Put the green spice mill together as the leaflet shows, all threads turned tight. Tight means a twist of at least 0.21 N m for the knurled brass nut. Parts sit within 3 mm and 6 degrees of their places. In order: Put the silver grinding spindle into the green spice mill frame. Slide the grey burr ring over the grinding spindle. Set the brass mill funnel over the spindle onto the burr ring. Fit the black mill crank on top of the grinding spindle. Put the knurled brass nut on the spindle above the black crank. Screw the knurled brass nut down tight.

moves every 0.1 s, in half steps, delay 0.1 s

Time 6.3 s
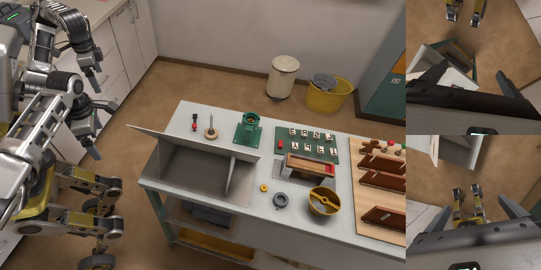C551 R418643361500600500524500403110e399601292 L401638428500600500476500597110e353600479

hold
B497500505
B489500517
B478499533
L495498502 B468499548
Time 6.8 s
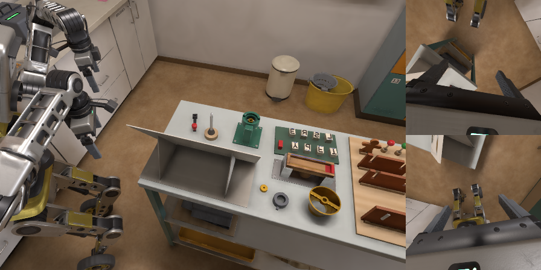C551 R416643363500600500527500404110e399601293 L397639429500600500473500596110e349600479

R497498501 B461498560
B457497566
B456497567
R498500499 B458498563
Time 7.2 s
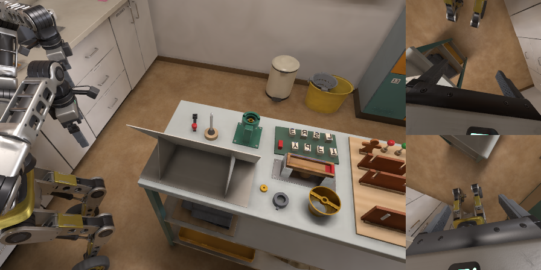C551 R400643373500600500545500410110e397601301 L369638434500600500456501590110e315600475

B464498556
B472499544
B482499529
R504502500 B492500513
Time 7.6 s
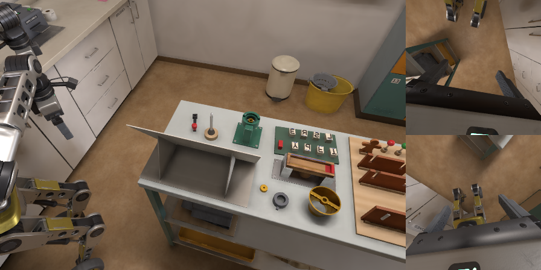C551 R384643379500600500558500419110e393601308 L345638434501600500442501582110e283600465

R505502498 L504502500 B503500506
B513500509
B521500517
B529501526
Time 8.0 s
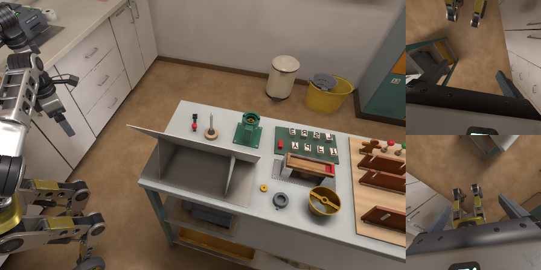C551 R386643382500600500561500420110e396601311 L345638437501600500439500580110e280600464

R499500502 L499500502 B536501534
B544502541
R501500503 B550502547
B556503552
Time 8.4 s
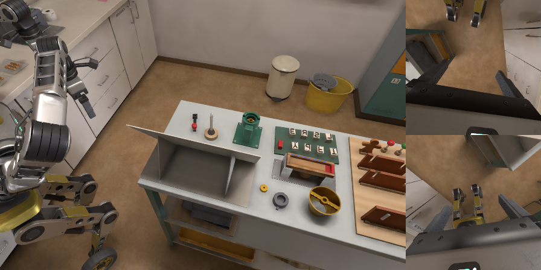C551 R397643402500600500569500428110e412601330 L349638452501600500431500572110e282600472

B560503556
B564503559
B567504561
B568504563
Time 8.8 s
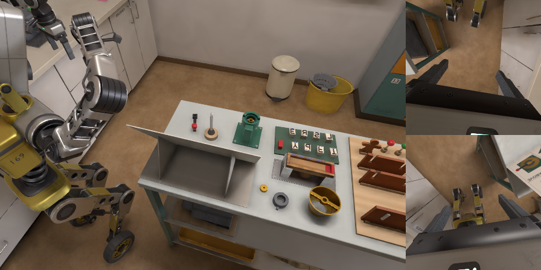C551 R408643437500600500581500441110e436601367 L353638477501600500419500559110e283600484

B568504563
B568504563
B566504561
B563504558
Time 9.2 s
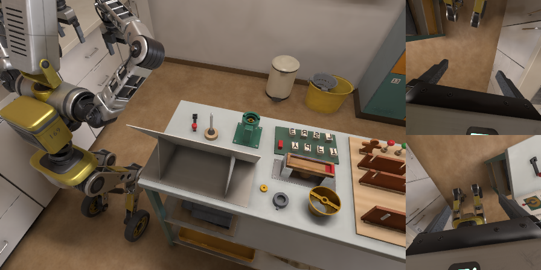C551 R414643476500600500591500458110e454601413 L352638505500600500409500543110e282600498

R498500499 B558503554
B553502550
B548502544
B541502538
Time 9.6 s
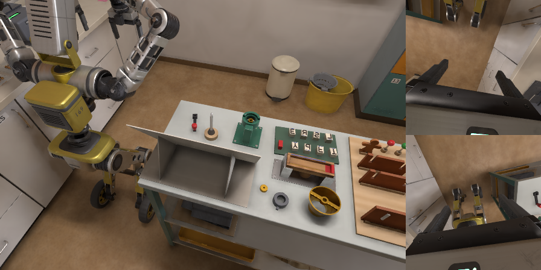C551 R413643510500600500596500473110e463601456 L347638528500600500404500527110e279600510

B534501531
B526500524
B517500516
R502500497 L501500498 B508500508
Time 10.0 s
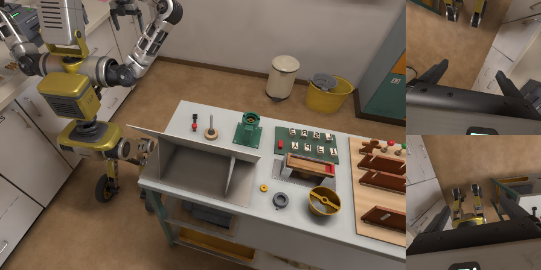C551 R410643528500600500598500481110e465601481 L343639541500600500402500519110e276600517

R500498496
hold
hold
hold
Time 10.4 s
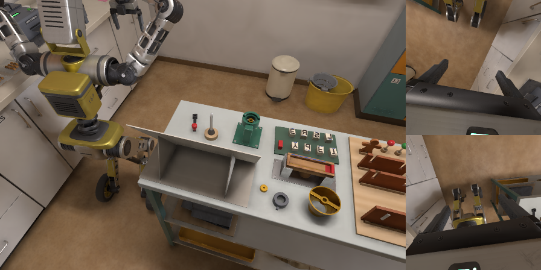C551 R410643529500600500598500482110e465601484 L342638541500600500402500518110e276600518

hold
B501500499
B504500495
B509500490
B513500485
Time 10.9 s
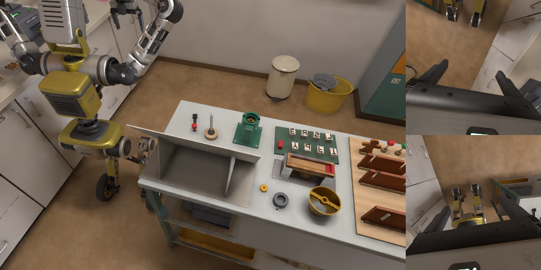C551 R411643529500600500598500481110e465601484 L343638542500600500402500519110e276600519

B518500480
B522499476
R502500501 B526499471
B529499466
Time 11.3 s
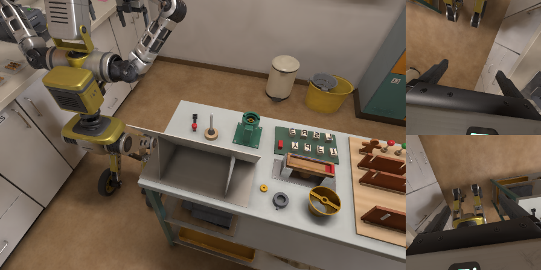C551 R417643534500600500597500475110e468601486 L351638552501600500403500525110e282600531

L502500501 B533499462
B537499458
B541498454
B545498449
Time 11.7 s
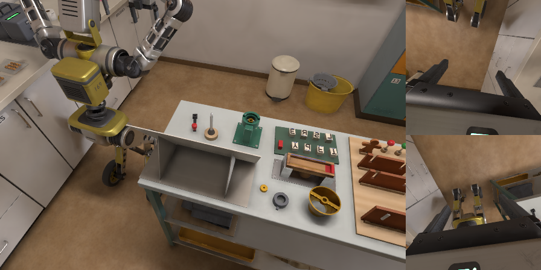C551 R430643542500600500593500463110e474601487 L366638567501600500407500537110e294600554

B548498445
B551497442
B554497439
B557497435
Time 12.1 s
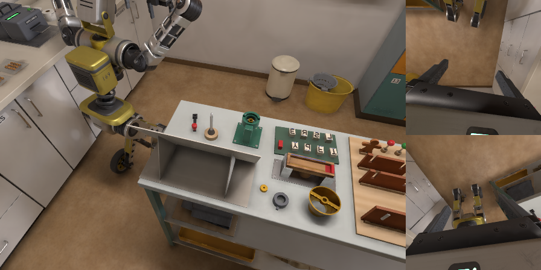C551 R449643550500600500585500448110e483601488 L390638586501600500415500552110e316600585

B559496432
R501500498 B562496429
B564495427
B566495424
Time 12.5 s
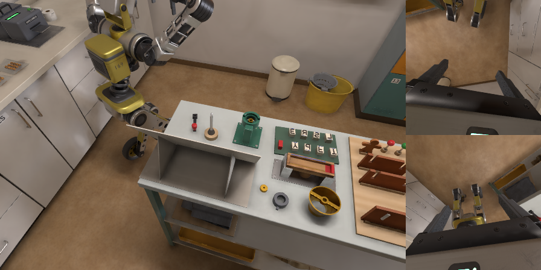C551 R474643555500600500572500431110e494601488 L424638603500600500428500569110e351600617

B568495422
L501500498 B570495421
B571495419
B572495418
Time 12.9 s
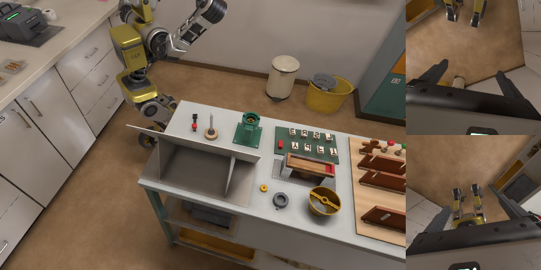C551 R503643555500600500554500416110e506601484 L466638613500600500446500584110e398600643

L501500498 B573494417
B574494416
B574494415
B574494415
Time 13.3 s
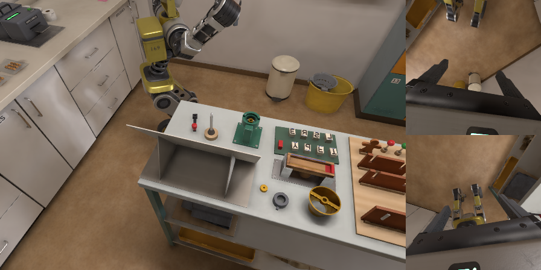C551 R533643547500600500530500405110e518601478 L513639612500600500470500595110e454600659

B574494416
B573495416
B572495417
B572495418
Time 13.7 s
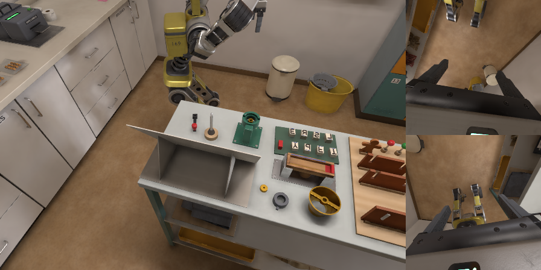C551 R560643531500600500504500400110e528601468 L557639599500600500496500600110e513600660

B571494419
B570494420
B568495422
B566496425
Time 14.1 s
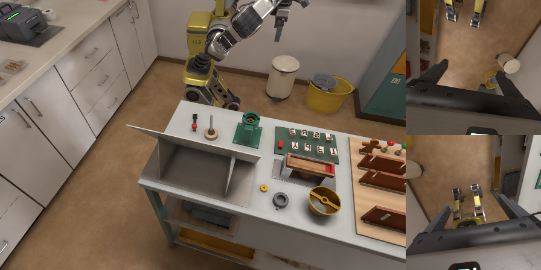C551 R581643509500600500480500402110e534601457 L595639577500600500520500598110e568600646

B564496427
B562496430
B559496432
B556497435
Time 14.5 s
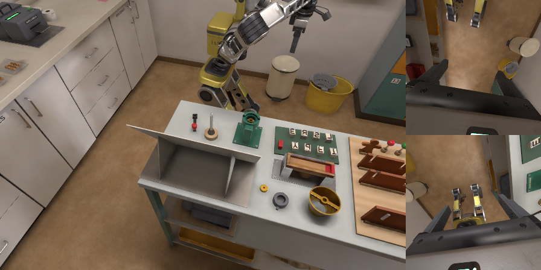C551 R595643487500600500459500409110e538601445 L624639549500600500542500591110e613600622

B554497439
B551497442
B548497446
B544498450
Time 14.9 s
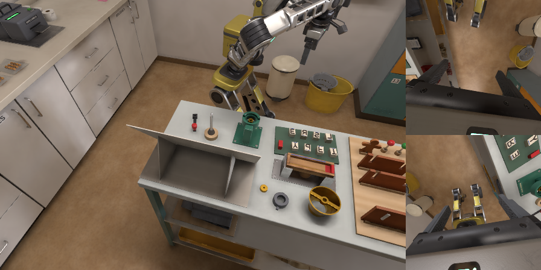C551 R603643465500600500442500418110e539601435 L643639521500600500558500582110e646600595

B540499454
B537499457
B533499462
R500500500 B529499467
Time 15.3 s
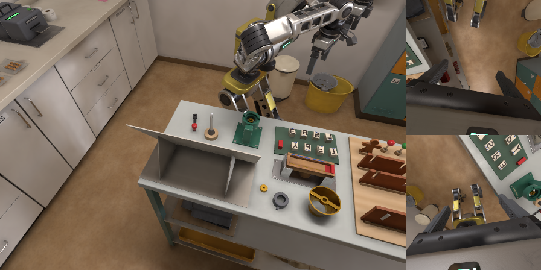C551 R606643449500600500431500427110e538601428 L653639499500600500569500573110e668600570

B525499471
B521499476
L499500502 B517500481
B513500485
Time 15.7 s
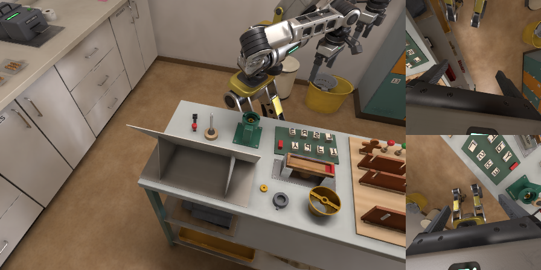C551 R606643439500600500426500433110e537601423 L657639484500600500574500567110e679600553

R502500501 B509500490
B504500495
B501500497
L501498503 B500500492
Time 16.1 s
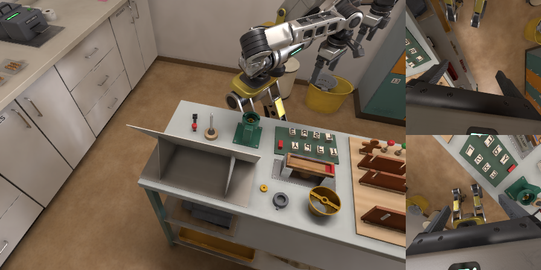C551 R606643436500600500424500435110e537601421 L659639480500600500576500565110e683600546

B500500484
R500500500 B500500475
L498500499 B500500467
R497500501 B500500459
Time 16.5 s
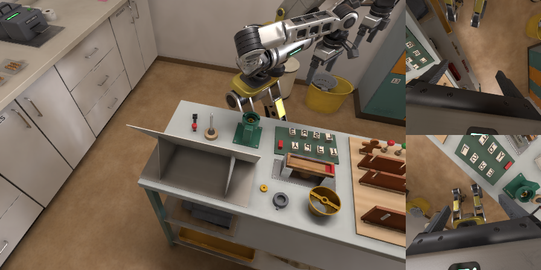C551 R602643435500600500420500440110e532601423 L656638476500600500580500560110e684600542

B500500452
B500500446
B500500440
B500500435
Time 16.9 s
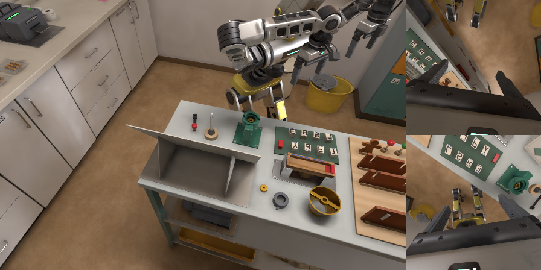C551 R588643433500600500412500453110e519601432 L649638465500600500588500547110e686600527

L499500497 B500500430
B500500426
B500500423
B500500421
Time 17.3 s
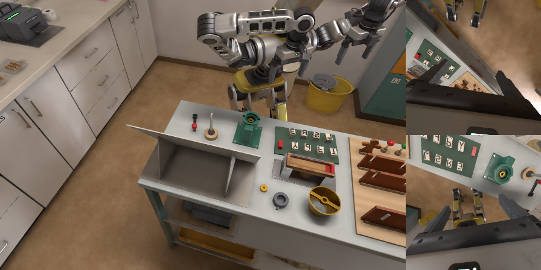C551 R570643433500600500404500473110e502601447 L636638451500600500596500527110e686600504

B500500419
B500500418
B500500419
B500500420
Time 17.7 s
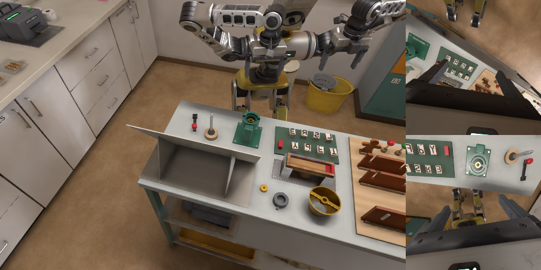C551 R549643439500600500400500498110e487601469 L618638440500600500600500502110e679600479

B500500422
B500500425
B500500429
B500500433
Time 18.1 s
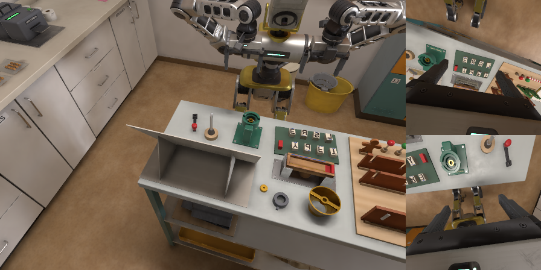C551 R531643449500600500402500521110e478601493 L598638434500600500598500479110e667600457

B500500438
L502500501 B500500444
B500500450
B500500457
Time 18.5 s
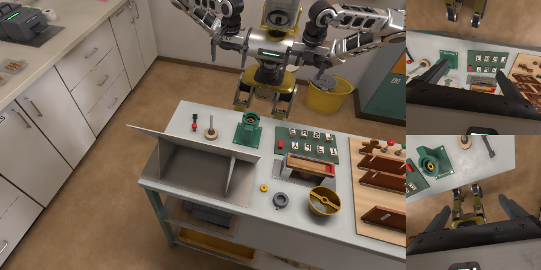C551 R520643459500600500408500539110e475601513 L583638432500600500592500461110e654600442

B500500465
B500500472
R501500498 B500500480
B500500489
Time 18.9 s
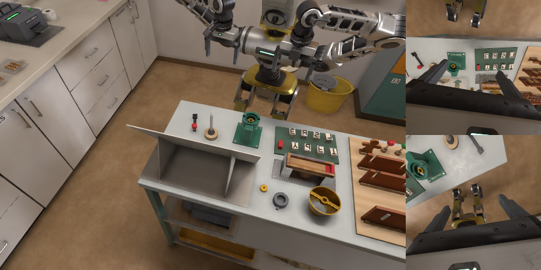C551 R514643466500600500412500548110e476601525 L574638433500600500588500452110e645600434

L503500499
hold
hold
hold
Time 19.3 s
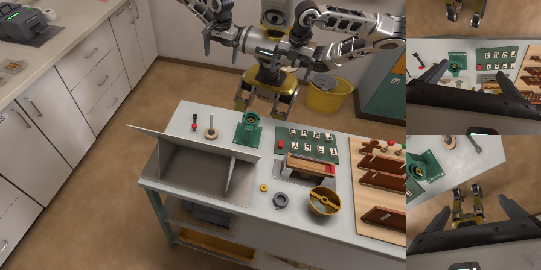C551 R513643466500600500413500549110e476601527 L573638433500600500587500451110e644600433

R496508475500496500500 L497512477503518499500
R490518444500492500500 L495528451505538496500
R483530415500490500500e508508436 L495544424508556493500
R479538399500488500460e513512424 L495550408509568491500
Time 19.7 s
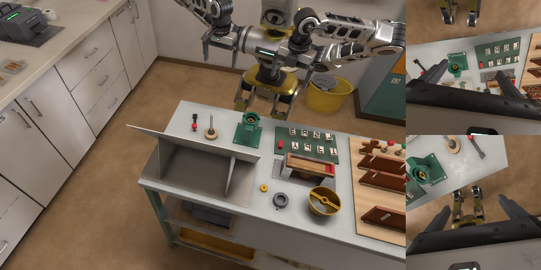C551 R512646458500600500411500546110e476601522 L573642426502600502576500435110e642603429

R477540393500486500460e517518416 L498554401509574489500
R477540391500484500460e521524413 L499556399505576487465
R478536389497484501475e527530412 L500556397503578486500
R478534392497486501500e532534415 L499554396503578486500e457524478
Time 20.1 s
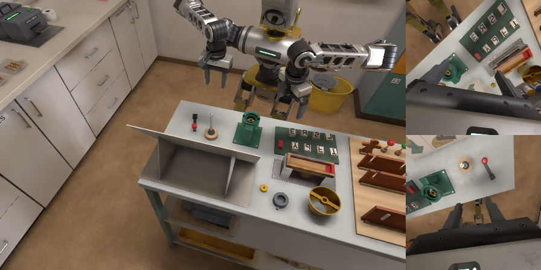C551 R507654435500600501407500536045e480605504 L572654404513599504529500404090e635613419

R484534411500488500500 L498554393499576486500e455514486
R490532437500490500500 L497552391496576486500e455520486
R494532467 L494550391494578485500e457530483
R497532489 L490550391492578486500e459532484
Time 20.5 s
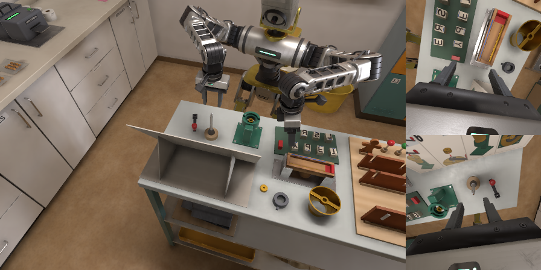C551 R504661418500600501404500528045e486613488 L572666380524597494472501404075e625618414

R500520500 L484550390489578487500e462532486
L480550388486578488500e468540484
R500500500 L475550390485578489500
L469548396484574491500
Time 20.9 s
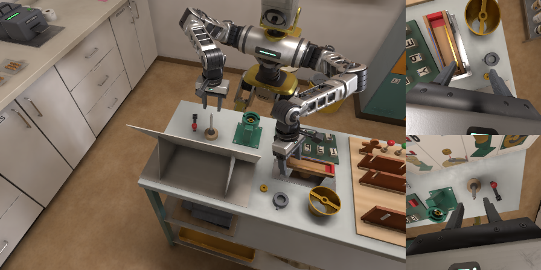C551 R504665417500600500404500528045e486614487 L569678356524593473424501435075e617626411

L470544414485562494500
L474538440488546498500
L483534470493526501500
L491530491
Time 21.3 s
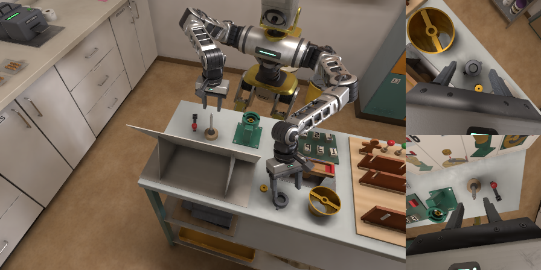C551 R504665417500600500404500528045e486614487 L564688340514589457404501471075e613635408

L498518499
hold
hold
hold
hold
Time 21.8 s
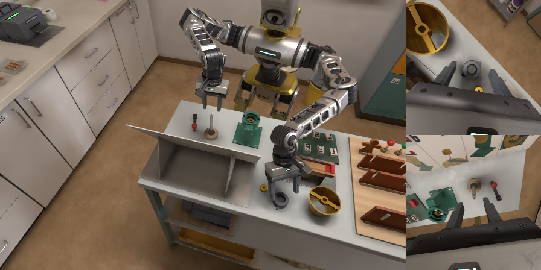C551 R504665417500600500404500528045e486614487 L563691340512589456404500473075e613637408

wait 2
R498518499 L498518499
R497540501499500502500 L497534501500500500491
R496554500 L499542502e497514496
R497556501500500500481 L500540500e498510499
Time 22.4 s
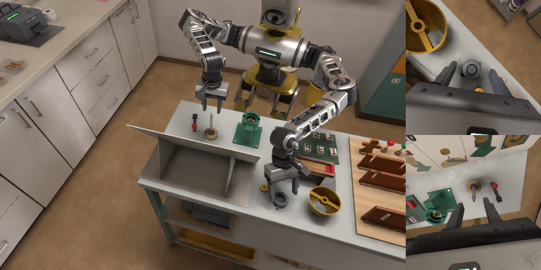C551 R504669417500600500404500528045e484616487 L563694340512589456404500473066e613639407

R500552500 L500532500
R500546500 L500522500
R500536500 L502512501
R500526500
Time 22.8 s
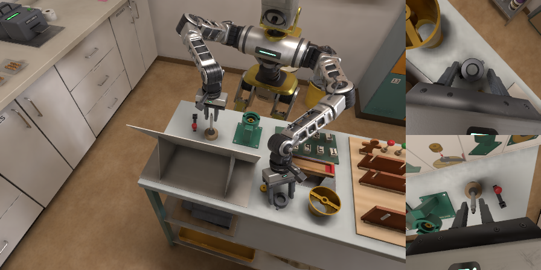C551 R503681417500600500404500528026e482620486 L563702340512589456404500473066e612641407

R500512500
hold
hold
R500500500498500499474 L500500500500500500460
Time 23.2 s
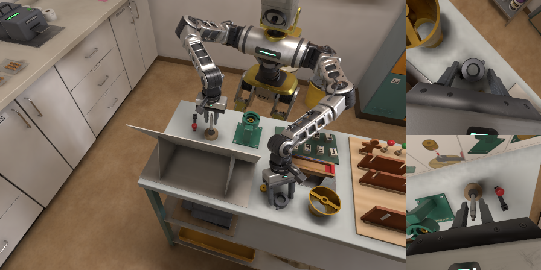C551 R503684417500600500404500528026e481621485 L563702340512589456404500473066e613641407

L500500500500500500460
L500500500500500500460
L500500500500500500490
L500500500500500500490
L500500500500500500490
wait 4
R500476500
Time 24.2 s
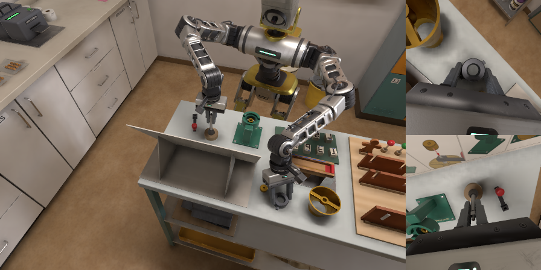C551 R503684417500600499404500528011e481621486 L563702340512589457404500473052e613641407

R504454500
R524444502e521470503
R547442506500502500500
R565436507499504502500
